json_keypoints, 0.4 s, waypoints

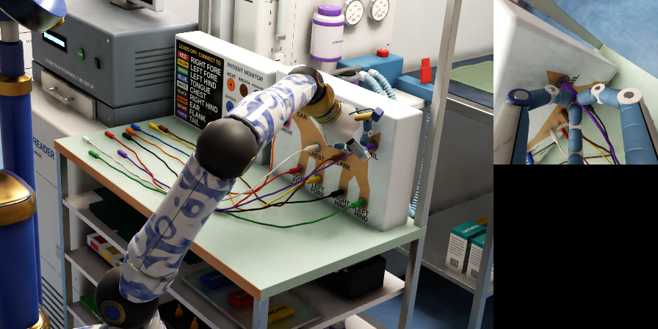R 648 40 190, 73 2 -68, -68 -3 -73, 8, tips 0 -13 133, 11 4 132, -10 5 131. Base. Camera -536 -1068 842, 57 72 -40, 80 -60 5
{"arm": {"points": [560.1, 38.1, 271.4, 657.3, 40.8, 199.7, 638.4, 39.9, 179.4], "thumb": [0.0, -12.8, 132.6], "index": [11.3, 4.1, 132.3], "middle": [-9.6, 4.9, 131.0]}, "base": [0.0, 0.0, 0.000]}

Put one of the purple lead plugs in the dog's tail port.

{"arm": {"points": [547.6, 41.0, 253.8, 652.5, 41.1, 194.1, 637.9, 41.0, 173.7], "thumb": [0.0, -12.7, 132.0], "index": [9.4, 4.6, 132.1], "middle": [-7.1, 4.7, 129.6]}}
